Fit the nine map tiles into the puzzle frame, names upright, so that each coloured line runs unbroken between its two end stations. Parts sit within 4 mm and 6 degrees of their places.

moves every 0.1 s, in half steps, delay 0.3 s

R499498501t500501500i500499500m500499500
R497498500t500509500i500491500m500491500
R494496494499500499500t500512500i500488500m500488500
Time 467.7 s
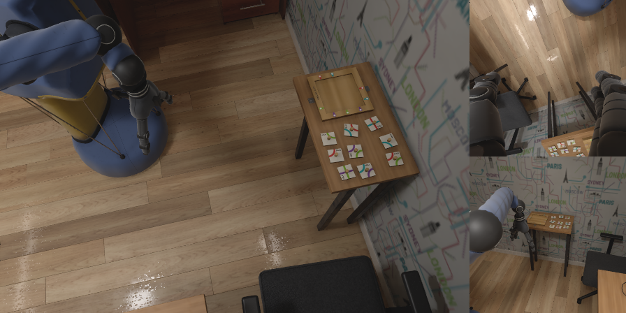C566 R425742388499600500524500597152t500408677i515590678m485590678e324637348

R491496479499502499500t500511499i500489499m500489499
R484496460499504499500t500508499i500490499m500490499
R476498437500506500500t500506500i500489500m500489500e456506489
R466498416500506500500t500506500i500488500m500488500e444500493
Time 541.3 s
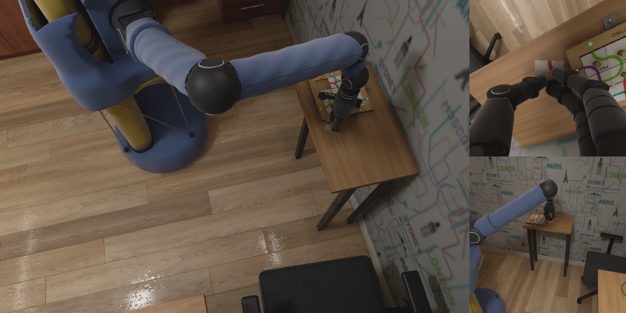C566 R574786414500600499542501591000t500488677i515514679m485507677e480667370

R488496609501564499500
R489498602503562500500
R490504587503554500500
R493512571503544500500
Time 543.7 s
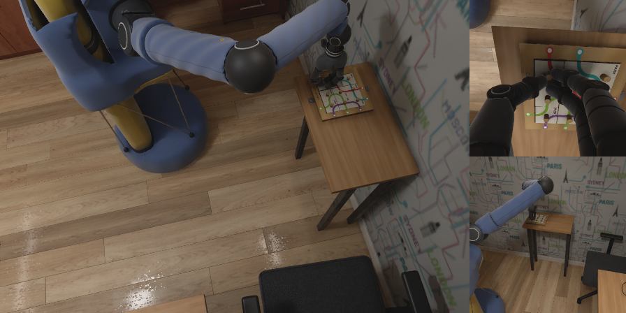C566 R570795457500600500598500520000t500488677i515514679m485507677e498670384

R497498500t500496499i500504499m500505500
Rt500494500i500504500m500507501
Ri500502500m500507501
R499494501m500505501
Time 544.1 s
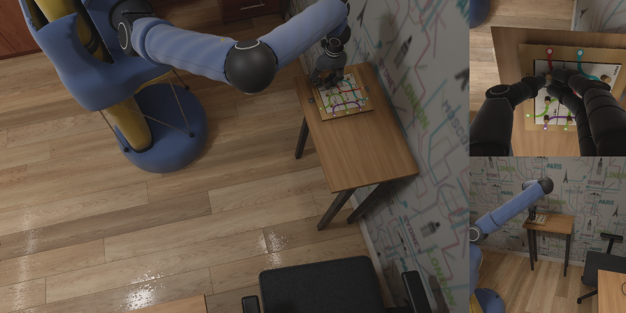C566 R570795458500600500598500520006t500485676i515517678m485510676e498670384

R499484501m500503501
R497472500
R497460500
R497450500t500496500i500504500m500505500
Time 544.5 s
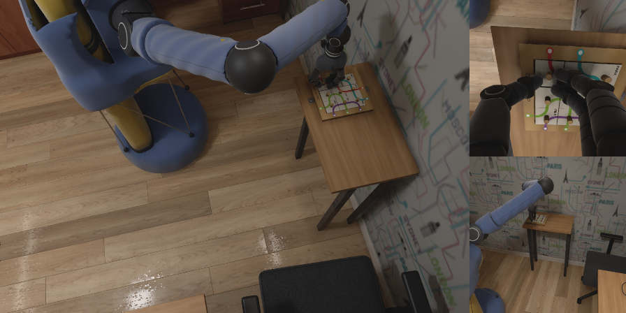C566 R570795457500600500598500520016t500480677i515519678m485517678e498669384

R496432496t500488500i500512500m500513500
R495418489t500480500i500520500m500521500
R491426470t500483500i500517500e462454501
R485446450m500511500e456458492
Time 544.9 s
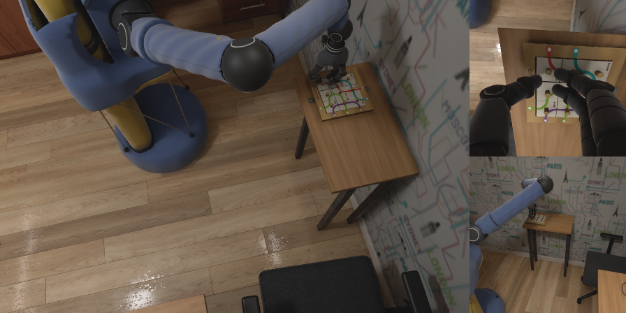C566 R570787457500600500598500520021t500477677i515521678m485521678e494665383

R480452425
R476456406e443500452
R475470393e433478468
R474484392e429452490
